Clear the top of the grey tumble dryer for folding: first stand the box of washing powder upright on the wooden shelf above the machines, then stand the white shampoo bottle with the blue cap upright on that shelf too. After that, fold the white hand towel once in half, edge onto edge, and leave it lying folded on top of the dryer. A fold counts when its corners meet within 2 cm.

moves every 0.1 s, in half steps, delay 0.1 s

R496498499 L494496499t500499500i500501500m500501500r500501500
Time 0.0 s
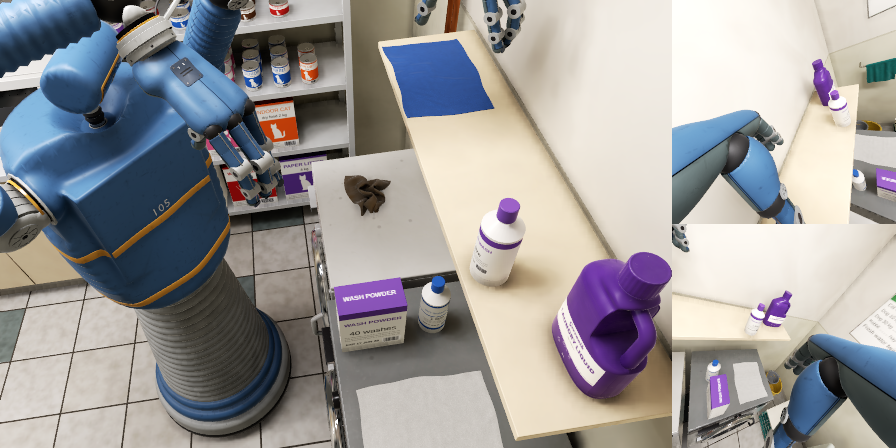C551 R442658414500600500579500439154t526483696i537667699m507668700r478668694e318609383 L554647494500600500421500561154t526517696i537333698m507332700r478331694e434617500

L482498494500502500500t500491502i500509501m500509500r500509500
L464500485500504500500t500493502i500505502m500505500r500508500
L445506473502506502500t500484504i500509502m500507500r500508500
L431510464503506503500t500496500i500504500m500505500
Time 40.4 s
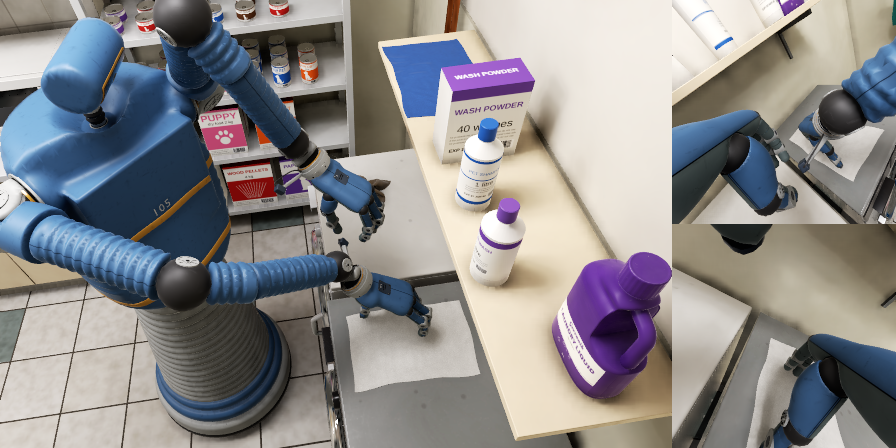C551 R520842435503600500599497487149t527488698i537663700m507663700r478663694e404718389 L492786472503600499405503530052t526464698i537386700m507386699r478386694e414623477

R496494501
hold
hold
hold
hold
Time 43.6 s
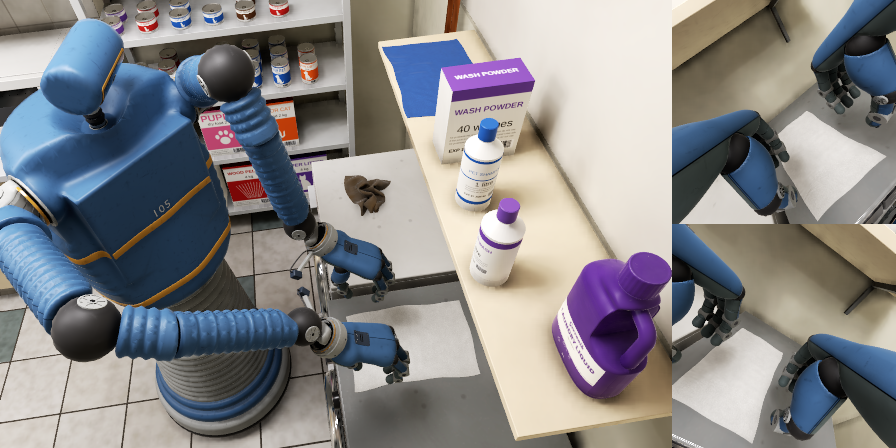C551 R503813385503600500600497508049t527537698i537612699m507613699r478615694e378690351 L498813437504600500400504509052t526464698i537386700m507386699r478386694e433645464

Ri500502500m500501500
hold
L498498502
L499498504
hold
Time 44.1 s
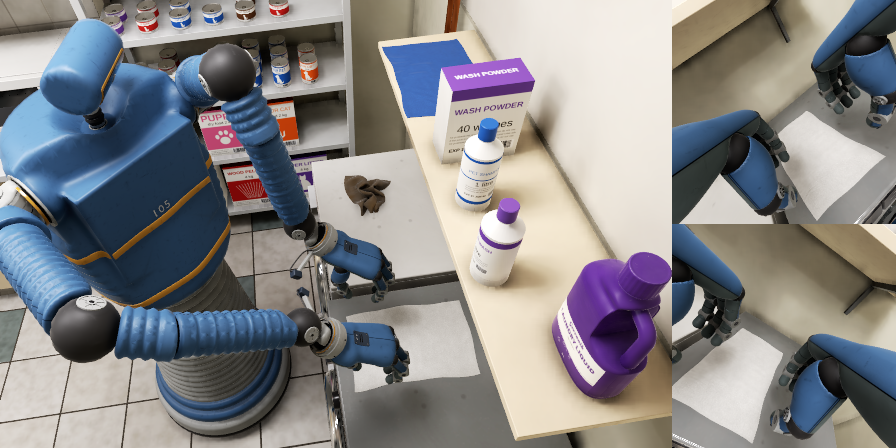C551 R503813385503600500600497508052t526536698i537614700m507614699r478615694e378691351 L498814437504600500400503509052t526464698i537386700m507386699r478386694e433645464

hold
L498498502
hold
hold
R497516503 L498516502e533524501
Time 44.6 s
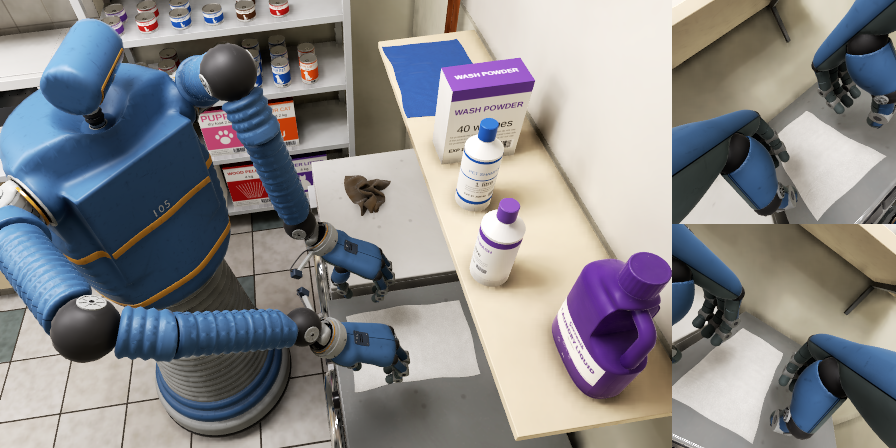C551 R503813385503600500600497508052t526536698i537614700m507614699r478615694e378691351 L498814437503600500400503509052t526464698i537386700m507386699r478386694e434645464

R497536503 L498536502e564538511
R497560503 L497558503e595556522
R498570502 L500568502498500500500e614568532
R497574503 L498572502e612576533
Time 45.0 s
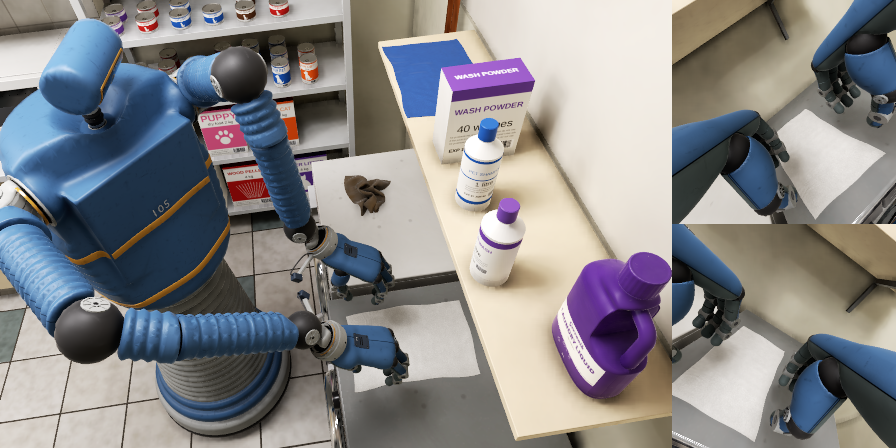C551 R503818385503600500600497508052t526536698i537614700m507614699r478615694e379694352 L498818437504600500400504509052t526464698i537386700m507386699r478386694e441649466

R495574503500498500500 L499572504e590580519
R495570503 L497570503e564578504
R495568503 L496566501
R494560501 L496558501
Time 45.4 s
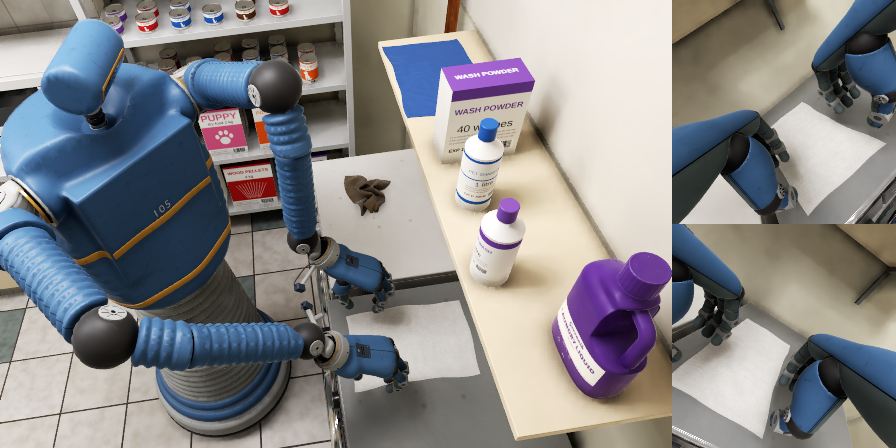C551 R503830385502600501600498509052t526536698i537614700m507614699r478615694e381702353 L498831437503600500400503509052t526464698i537386700m507386699r478386694e455660469

R494552501 L496550501
R494544501 L496544501
R495540503 L496542501
R495536503 L498534500
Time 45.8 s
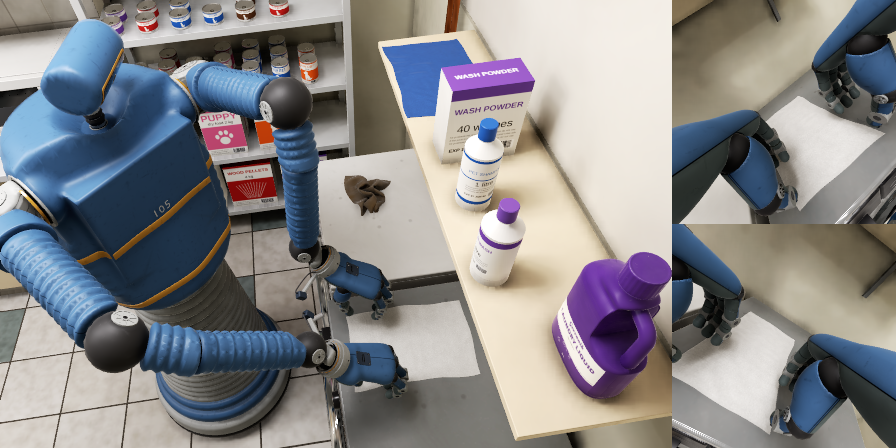C551 R503840385502600501600498509052t526536698i537614700m507614699r478615694e383709354 L498840437503600500400503509052t526464698i537386700m507386699r478386694e459669467

R495528503 L497530503
R493524504 L498522502
R493518504 L498518502
R493516504 L498516500
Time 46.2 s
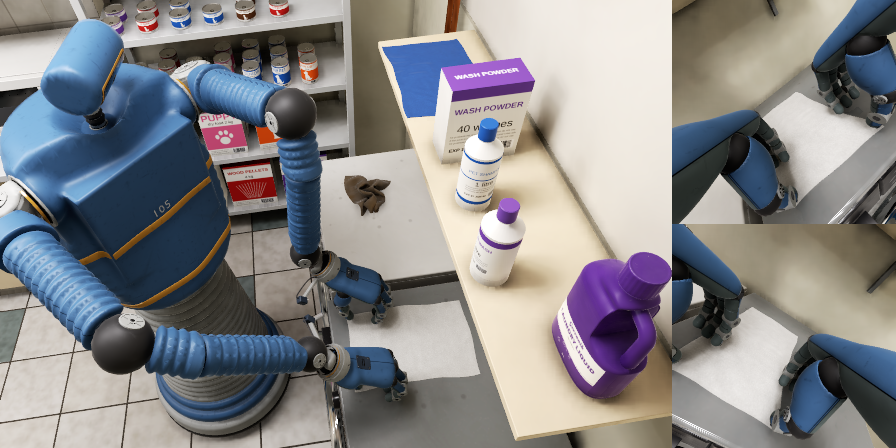C551 R503846385503600501600497509052t526536698i537614700m507614699r478615694e384714355 L498846437503600499400503509052t526464698i537386700m507386699r478386694e461675466

R493516504 L498514500
L496510501
hold
hold
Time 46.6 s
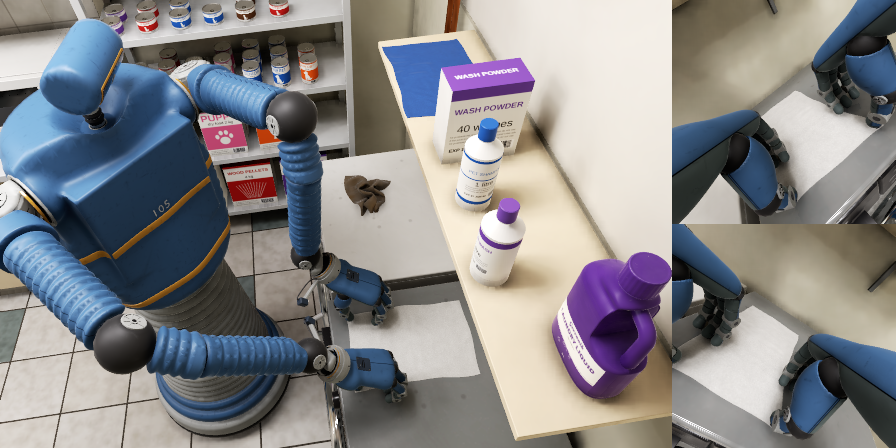C551 R503847385502600501600497509052t526536698i537614700m507614699r478615694e385715356 L498847437502600499400503509052t525464698i537386700m507386699r478386694e461676466

R494510501t501500500 Lt501501500
Lt502501500
hold
R497510503t501505500i500495500m500495500r500495500 L500508502t501497501i500506500m500505500r500505500
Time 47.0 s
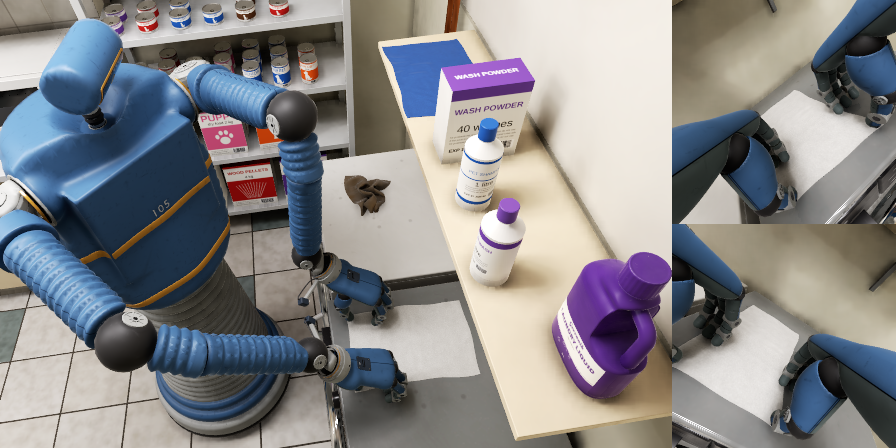C551 R503847385502600500600498509052t526536698i537614700m507614699r478615694e385715356 L498848437502600499400502509052t525464697i537386700m507386699r478386694e462676466

R501510504 L505508503
R507510505i500495500m500495500r500495500 L511508504t501496500i500506500m500505500r500505500
R513510503t501505500i500495500m500495500r500495500 L515510503t501494500i500506500m500505500r500505500
R515510505t501505500i500495500m500495500r500495500e509532514 L517510504i500506500m500505500r500505500
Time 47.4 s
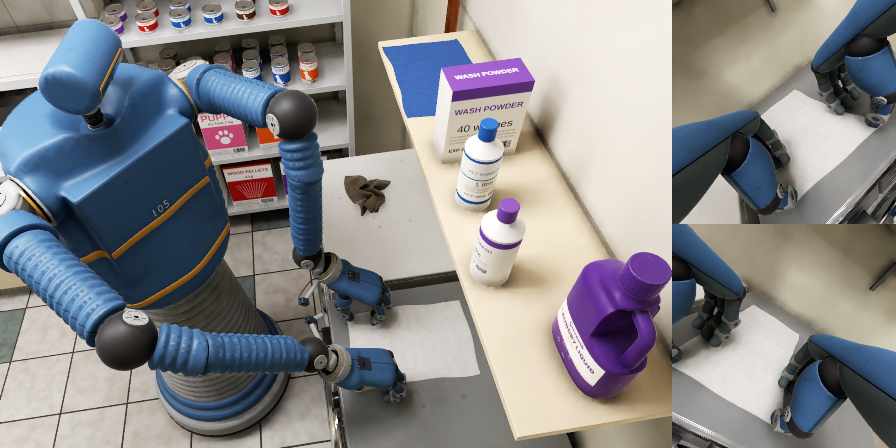C551 R503847385501600500600498509045t526538698i537609700m507609699r478609694e386715357 L498847437501600499400501509047t525464698i537392700m507391699r478391694e462676467

R515510505t501506500i500495500m500495500r500495500 L519510504i500506500m500505500r500505500
R515510505t501506500i500495500m500495500r500495500 L517510504t501492499i500506499m500505500r500505500
R513510505t501507500i500495500m500495500r500495500 L517510504t501492499i500506500m500505500r500505500
R515510505t501507500i500495500m500495500r500495500 L517510504t501492499i500505500m500505500r500505500
